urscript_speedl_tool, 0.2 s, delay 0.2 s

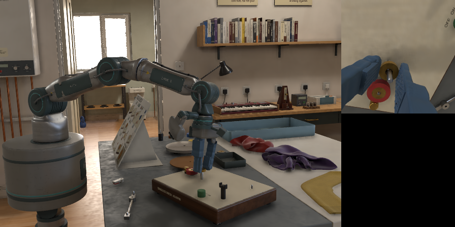R 81 369 1112, -11 99 -10, -76 -15 -63, 27. Base. Camera 460, 0 16 99, 100 3 0

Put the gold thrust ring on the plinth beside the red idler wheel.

speedl(in_tool([0.001, -0.011, 0.045, 0.00, 0.00, 0.00]), a=5)
rq_move(195)
set_base([0.000, 0.000, 0.00])
